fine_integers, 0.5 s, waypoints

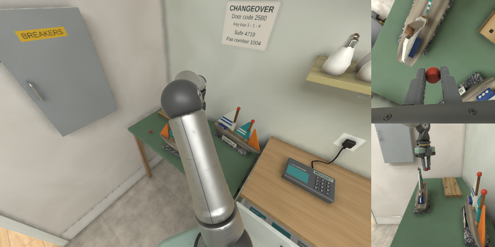R 586 -134 1085, 0 -1 -100, 94 -35 0, 21. Head -19 41. Camera 12 123 1608, 71 -24 -66, -32 -95 0
58628,-13414,108540,25751,17895,-36,2054,-3245,7202

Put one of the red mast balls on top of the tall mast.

58567,-7306,113740,25804,17872,-85,1056,-3263,7204
